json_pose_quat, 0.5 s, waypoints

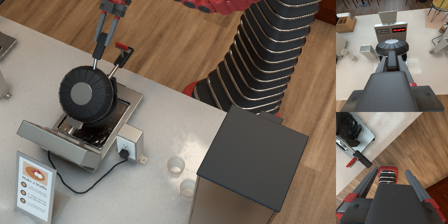R 641 -52 1148, 0 0 -100, -3 -100 0, 80. L 721 198 1226, 52 52 -68, 71 -71 0, 32. Camera 893 1288 2493, -20 -50 -84, -95 32 3
{"right": {"position": [0.641, -0.052, 1.148], "rotation": [0.000, 1.000, -0.014, 0.002], "gripper": 0.080}, "left": {"position": [0.721, 0.198, 1.226], "rotation": [0.152, -0.847, -0.353, -0.369], "gripper": 0.032}}

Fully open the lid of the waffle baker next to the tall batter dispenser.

{"right": {"position": [0.641, -0.051, 1.148], "rotation": [0.001, 1.000, -0.013, 0.001]}, "left": {"position": [0.791, 0.269, 1.306], "rotation": [0.194, -0.789, -0.327, -0.482], "gripper": 0.026}}
